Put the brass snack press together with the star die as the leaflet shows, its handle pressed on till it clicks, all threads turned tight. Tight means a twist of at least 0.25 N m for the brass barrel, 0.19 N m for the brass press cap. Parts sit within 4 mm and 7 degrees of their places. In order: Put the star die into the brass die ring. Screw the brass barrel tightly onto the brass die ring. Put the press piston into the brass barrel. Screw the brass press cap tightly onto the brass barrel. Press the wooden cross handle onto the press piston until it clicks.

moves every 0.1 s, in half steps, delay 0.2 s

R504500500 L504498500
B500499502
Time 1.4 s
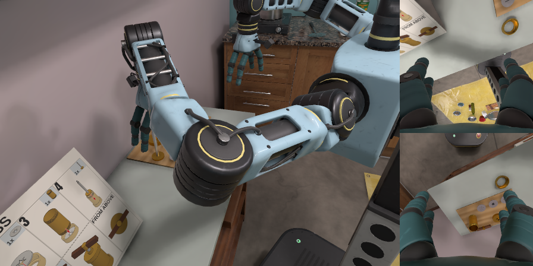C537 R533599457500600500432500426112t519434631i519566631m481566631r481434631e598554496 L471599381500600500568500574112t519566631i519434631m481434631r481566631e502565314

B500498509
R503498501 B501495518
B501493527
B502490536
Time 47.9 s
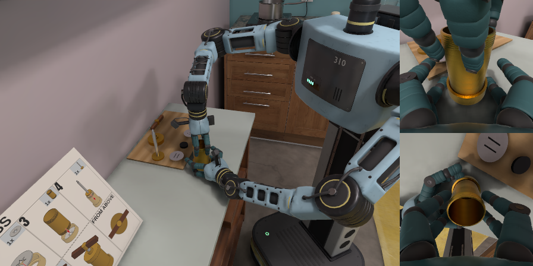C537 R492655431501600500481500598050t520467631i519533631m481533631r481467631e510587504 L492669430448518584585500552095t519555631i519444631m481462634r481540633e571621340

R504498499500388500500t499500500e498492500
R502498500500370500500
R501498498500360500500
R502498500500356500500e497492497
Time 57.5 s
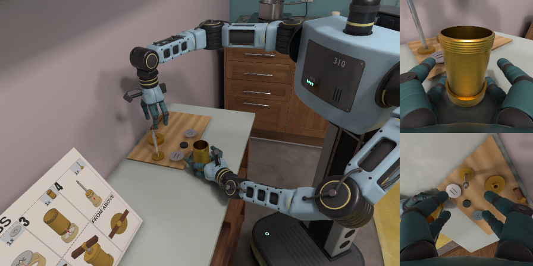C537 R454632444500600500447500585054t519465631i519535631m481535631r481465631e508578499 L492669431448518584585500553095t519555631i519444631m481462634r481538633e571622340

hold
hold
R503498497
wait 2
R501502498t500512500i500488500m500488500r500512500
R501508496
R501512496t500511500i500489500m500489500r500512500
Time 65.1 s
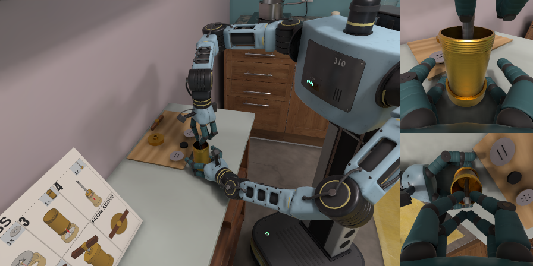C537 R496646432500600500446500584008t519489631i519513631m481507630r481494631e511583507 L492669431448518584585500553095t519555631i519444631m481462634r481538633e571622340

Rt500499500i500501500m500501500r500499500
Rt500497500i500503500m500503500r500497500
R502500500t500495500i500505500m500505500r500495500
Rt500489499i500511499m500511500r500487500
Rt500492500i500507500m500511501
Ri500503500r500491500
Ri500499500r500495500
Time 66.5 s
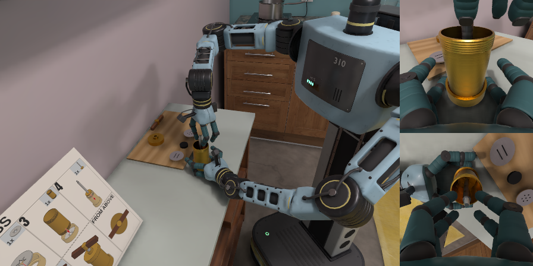C537 R496646433500600500446500584026t519479631i519521631m481521631r481479631e511583507 L492669431448518584585500553095t519555631i519444631m481462634r481538633e571622340

R495446503r500480500
R484430510500496500500
R459440526500482500500
R434464542502464500500
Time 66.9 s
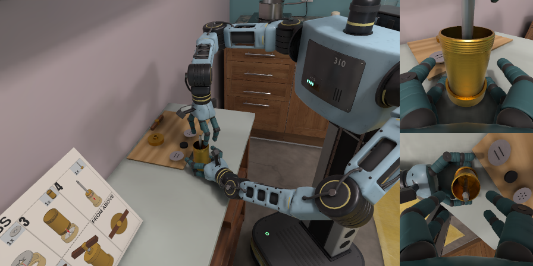C537 R495639433500600499446501584067t519458631i519541631m481541631r481459631e511581508 L492669431448518584585500553095t519555631i519444631m481462634r481538633e571622340

R416490555502440500500
R411508560500418500500i500501500
R409518560500400502500e507500513
R409524560500390502500e503500505
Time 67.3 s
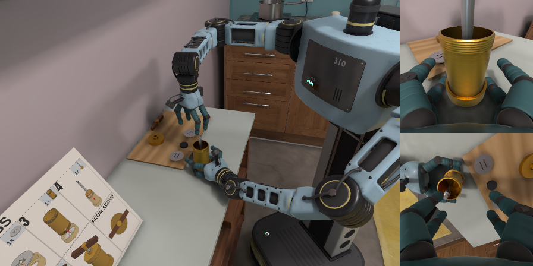C537 R480636442501600500420501559070t519457631i519543631m481543631r481457631e513580511 L492669431448518584585500553095t519555631i519444631m481462634r481538633e571622340

R409526560500386502500
R409528560500386502500
R409530560500384502500
R411532558501384504500
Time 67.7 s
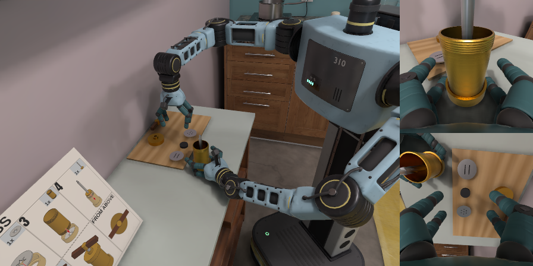C537 R467640451501600500400501507070t519457631i519543631m481543631r481457631e514580512 L492669431448518584585500553095t519555631i519444631m481462634r481538633e571622340

R415540557501384504500
R418550554501386504500
R431562547500394502500e485520464
R445572538500408502500e485522460
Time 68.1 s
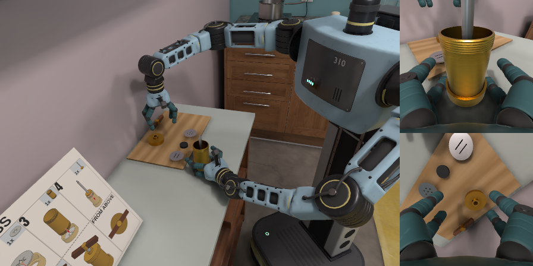C537 R452646461501600500417501444070t519457631i519543631m481543631r481457631e512583508 L492669431448518584585500553095t519555631i519444631m481462634r481538633e571622340

R464566523501430504500
R482552510501452504500
R495530503501474504500
R500514500500488502500
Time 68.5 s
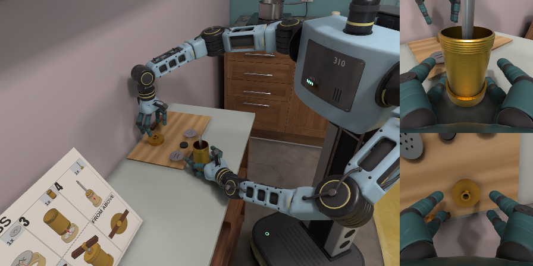C537 R444657466501600500450500413070t519457631i519543631m481543631r481457631e510586503 L492669431448518584585500553095t519555631i519444631m481462634r481538633e571622340

hold
hold
hold
R504512499
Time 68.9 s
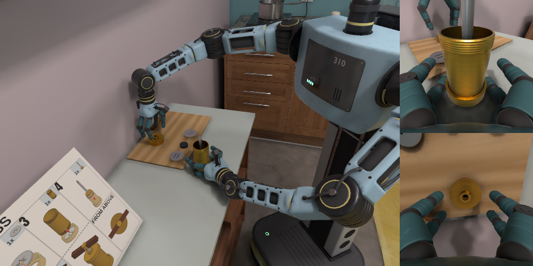C537 R444659467500600500455500411070t519457631i519543631m481543631r481457631e510587502 L492669431448518584585500553095t519555631i519444631m481462634r481538633e571622340

R506526499
R506542501
R506552499
R504548499
R504536499
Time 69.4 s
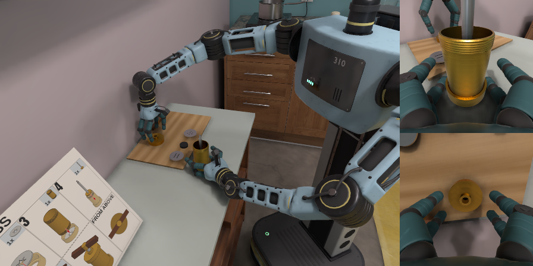C537 R444664467500600500455500411070t519457631i519543631m481543631r481457631e510590501 L492669431448518584585500553095t519555631i519444631m481462634r481538633e571622340

R502518500
R504508499
hold
hold
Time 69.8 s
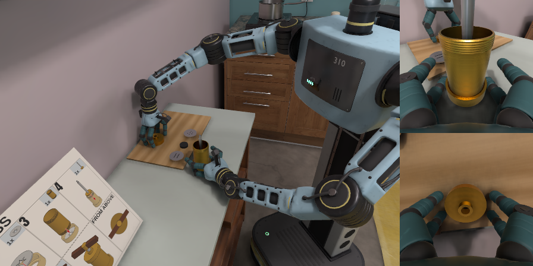C537 R444670467500600500455500411070t519457631i519543631m481543631r481457631e510592500 L492669431448518584585500553095t519555631i519444631m481462634r481538633e571622340

hold
Rt500506500i500494500m500494500r500506500
Rt500512500i500488500m500488500r500512500
Rt500512500i500488500m500488500r500512500
Rt500502500i500497500m500497500r500503500
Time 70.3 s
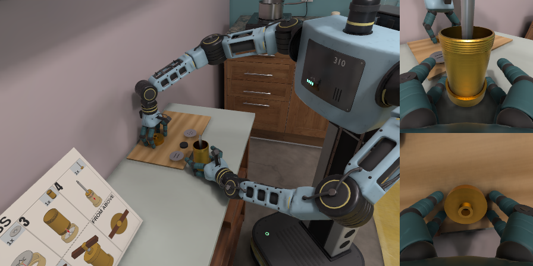C537 R444671467500600500455500411064t519460631i519541631m481541631r481460631e510592500 L492669431448518584585500553095t519555631i519444631m481462634r481538633e571622340

Rt500510498i500484497m500483497r500516497
Rt500520495i500469491m500467491r500532491
R502496500t500526492i500461486m500459485r500540486
R502486500m500461486
R503472497t499524493r500538486
R509450494500494500500
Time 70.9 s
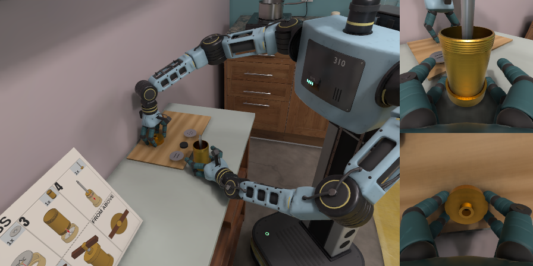C537 R444671467500600500455500411050t519468630i519533631m481535631r481467631e510592500 L492669431448518584585500553095t519555631i519444631m481462634r481538633e571622340

R516432488500486500500
R528420481500468500500
R542420470500450500500e507466529
R554426461500428500500e506464527
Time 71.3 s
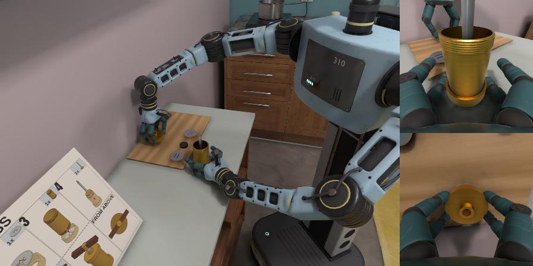C537 R445663466500600500459500409049t519468630i519533631m481535631r481467631e510588504 L492669431448518584585500553095t519555631i519444631m481462634r481538633e571622340

R563436452500412500500
R570444449500400500500
R574452446501396498500
R576456445501394498500
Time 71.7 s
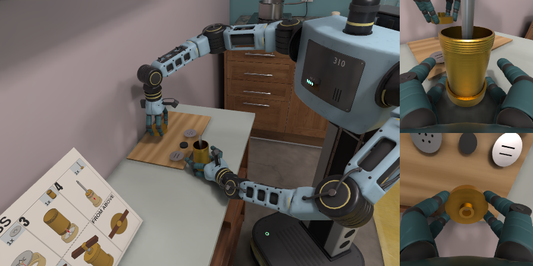C537 R454651459499600500499500400049t519468630i519533631m481535631r481467631e512583509 L492669431448518584585500553095t519555631i519444631m481462634r481538633e571622340

R577460441501394498500
R577460441500394498500
R579462441500392498500e497484497
R579462442500392498500
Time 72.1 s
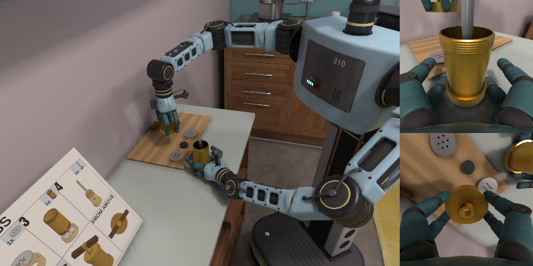C537 R465644450499600500556500417049t519468630i519533631m481535631r481467631e513581510 L492669431448518584585500553095t519555631i519444631m481462634r481538633e571622340

R579464442500394498500
R579464442500402500500
R577468441500414500500
R573474444500434500500
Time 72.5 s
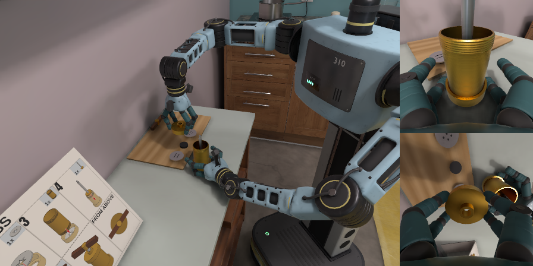C537 R478639441500600500594500465049t519468630i519533631m481535631r481467631e512579509 L492669431448518584585500553095t519555631i519444631m481462634r481538633e571622340

R568484449501452498500
R549500464500472498500
R530512479
R514512491
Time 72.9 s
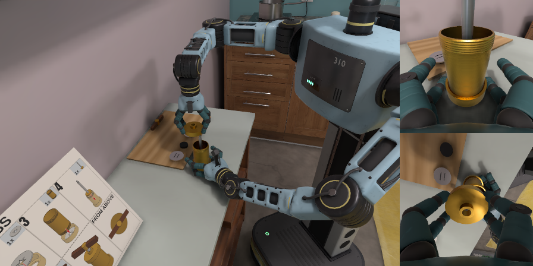C537 R489635432500600500600500502049t519468630i519533631m481535631r481467631e510579505 L492669431448518584585500553095t519555631i519444631m481462634r481538633e571622340

R507506496
hold
hold
hold
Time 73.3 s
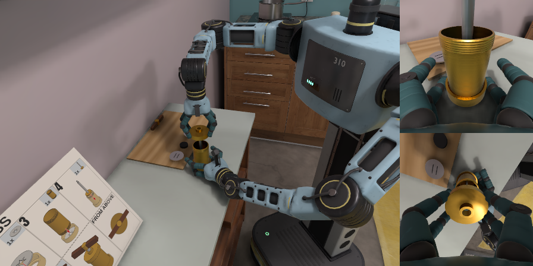C537 R492637430500600499600500505049t519468630i519533631m481535631r481467631e510580504 L492669431448518584585500553095t519555631i519444631m481462634r481538633e571622340

R502500501
R503506503
R503512503
R502516501t499523494i501463486m501461485r501538486
R504522499
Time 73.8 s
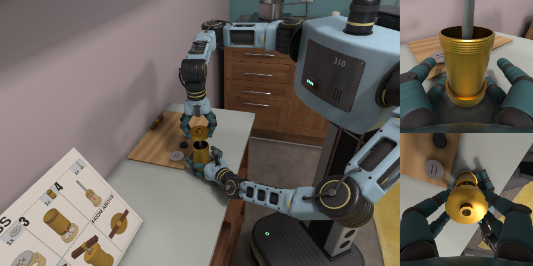C537 R492638430500600499600500505049t519468630i519533631m481535631r481467631e510580505 L492669431448518584585500553095t519555631i519444631m481462634r481538633e571622340

R504528499
R504526499e500506498
R502518500e500502498
R502508500e500500498
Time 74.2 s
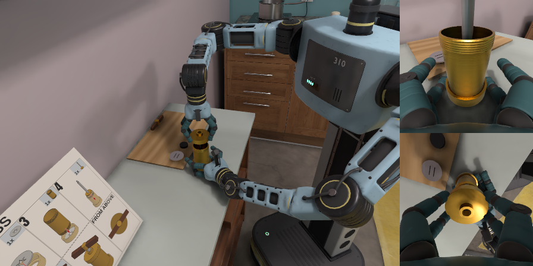C537 R492643430500600499600500505049t519468630i519533631m481535631r481467631e510582505 L492669431448518584585500553095t519555631i519444631m481462634r481538633e571622340

Re500500498
hold
hold
hold
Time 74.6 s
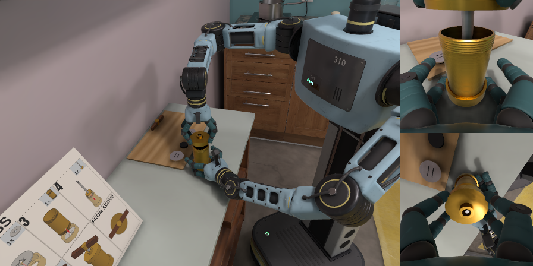C537 R492644431500600499600500505049t519468630i519533631m481535631r481467631e510582505 L492669431448518584585500553095t519555631i519444631m481462634r481538633e571621341

R504500499
R504504499
R504506499i501463486m501461485r501538485
R504506499i501463486m501461485r501538485
R504504499i501463486m501461485r501538485
Ri501463486m501461485r501538485
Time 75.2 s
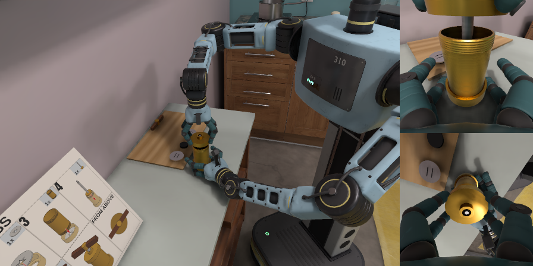C537 R492645431500600499600500505049t519468630i519533631m481535631r481467631e510582505 L492669431448518584585500553095t519555631i519444631m481462634r481538633e571621341

Ri501463486m501461485r501538485
Ri501463486m501461485r501538485
Ri501463486m501461485r501538485
Ri501463486m501461485r501538485
R501500498t499531489i501452476m501450475r501548476
R501506498t499533488i501450474m501448473r501550473
R501512498i501450473m501448472r501551473
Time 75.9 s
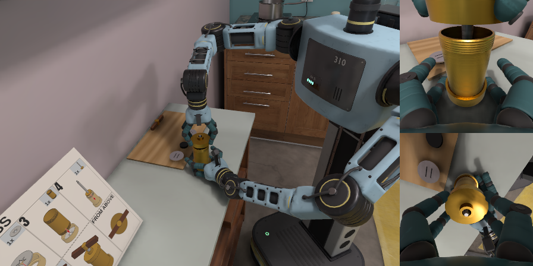C537 R492646431500600499600500505049t519468630i519533631m481534631r481467631e510582505 L492669431448518584585500553095t519555631i519444631m481462634r481538633e571621341

R503516497t499533488i501450473m501448472r501551473
R504516499i501450473m501448472r501550473
R504516499i501450474m501448473r501550473
R502512500500506500500i501450474m501449473r501550473
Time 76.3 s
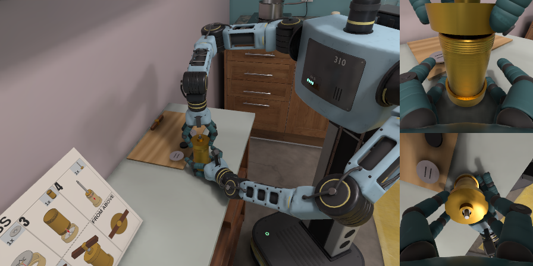C537 R492648430500600499600500505049t519468630i519533631m481534631r481467631e510583504 L492669431448518584585500553095t519555631i519444631m481462634r481538633e571621341

R501506498500520500500i501450474m501449473r501550473
R502502500500546500500i501450474m501449473r501550473
R504500499500578500500i501450474m501449473r501550473
R502500500502606500500i501451474m501449473r501550473e497500495
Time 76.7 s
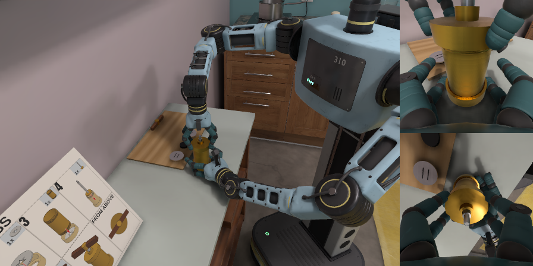C537 R492650430500600499600500499049t519468630i519533631m481534631r481467631e510584504 L492669431448518584585500553095t519555631i519444631m481462634r481538633e571621341

R502500500502624500500i502451474m501449473r501550473
R502500500500634500500t499532489i502451475m502449474r502550474
R502500500500638500500i502451475m502449474r502549474
R502500500500640500500i502451475m502449474r502549474
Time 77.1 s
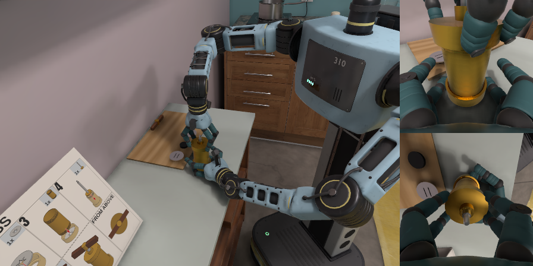C537 R492650430500600500582500443049t519468630i519533631m481534631r481467631e510585504 L492669431448518584585500553095t519555631i519444631m481462634r481538633e571622340

R502500500500640500500i502451475m502449474r502549474e499502494
R502500500500640500500i502451475m502449474r502549474
R502500500500640500500i502451475m502449474r502549474
R502500500500642500500i502451475m502450474r502549474
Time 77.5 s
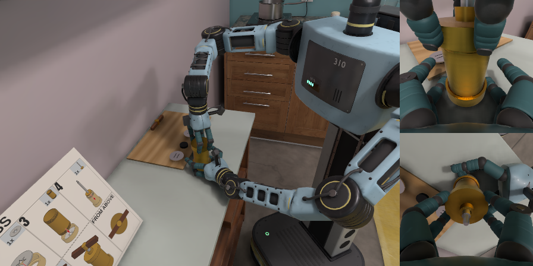C537 R492650430500600500515500401049t520468630i519533631m481534631r481467631e510585504 L492669431448518584585500553095t519555631i519444631m481462634r481538633e571622340

R502500500500642500500i502451475m502450474r502549474
R500500500500640500500i502451475m502450474r502549474e499504496
R500500500500640500500i502451475m502450474r502549474
R500500500500640500500i502451475m502450474r502549474
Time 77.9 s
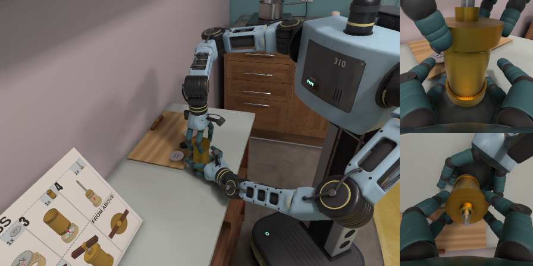C537 R492650430499600500438500421049t520468630i519533631m481534631r481467631e510587504 L492669430448517584585500553095t519555631i519444631m481462634r481538633e571622340

R502500501500640500500i502451475m502450474r502549474
R502500501500640500500i502451475m502450474r502549474
R502500501500640500500i502451475m502449474r502550474e502508501
R502500501500640500500i502451475m502449474r502550474
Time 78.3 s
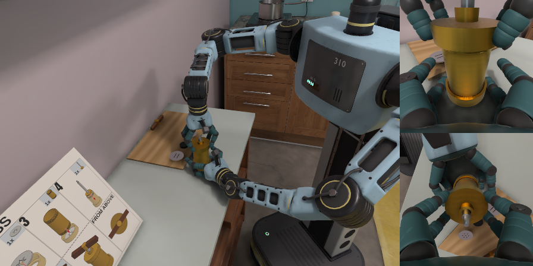C537 R492650430500600500400500490049t520468630i519533631m481534631r481467631e510588504 L492669430448517584585500553095t519555631i519444631m481462634r481538633e571622340

R502500501500642500500i502451475m502449474r502550474
R502500501500638500500i502451475m502450474r502550474e500504500
R502500501500632500500i502451475m502450474r502550474
R502500501500612500500i502451475m502450474r502550474
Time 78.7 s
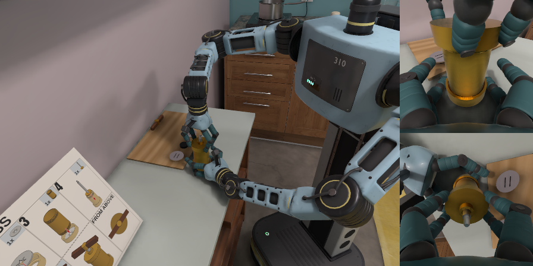C537 R492650430500600500425500566049t520468630i519533631m481534631r481467631e511590504 L492669431448517584585500553095t519555631i519444631m481462634r481538633e571622340

R502500501500584500500i502451475m502450474r502550474
R502500501500554500500i502451475m502450474r502550474
Ri502451475m502450474r502550474
Ri502451475m502450474r502550474
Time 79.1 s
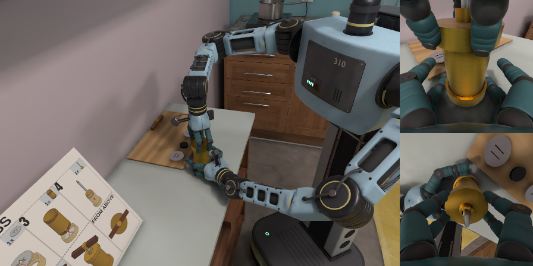C537 R492650430501600500477500597049t520468630i519533631m481534631r481467631e511590504 L492669431448517584585500553095t519555631i519444631m481462634r481538633e571622340

Ri502451475m502450474r502550474
Ri502451475m502450474r502550474
Ri502451475m502450474r502550474
Rt499525493i502460484m502459484r502540484
